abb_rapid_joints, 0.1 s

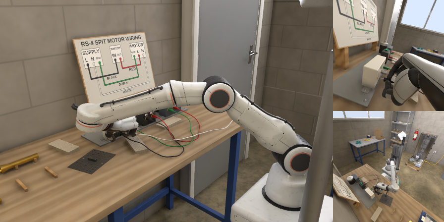R joints -45 45 60 -99 127 98, 666 284 889, 41 -29 -86, -3 -95 31, 0, tips 25 51 154, 26 80 157, 9 64 89, -15 61 79, -31 59 72. Torso joints 327. Base. Camera -216 930 1407, 64 -68 -36, -73 -68 -1
MoveAbsJ [-44.8,45.1,60.3,-98.8,127.2,98.2], vmax, fine, tool0;
g_MoveTo 0.0;
Set_thumb [25.0,51.2,154.5];
Set_index [25.8,79.7,156.8];
Set_middle [9.1,63.8,88.6];
Set_ring [-14.6,61.1,79.3];
Set_little [-31.2,59.2,72.2];
Set_torso [326.7];
Set_base [0.0,0.0,0.0];

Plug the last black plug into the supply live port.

MoveAbsJ [-44.3,46.4,58.1,-99.3,127.3,97.1], vmax, fine, tool0;
Set_thumb [25.8,55.8,152.9];
Set_index [26.6,74.5,154.4];
Set_middle [9.2,63.8,88.5];
Set_ring [-14.9,61.6,79.0];
Set_little [-30.4,59.0,72.9];
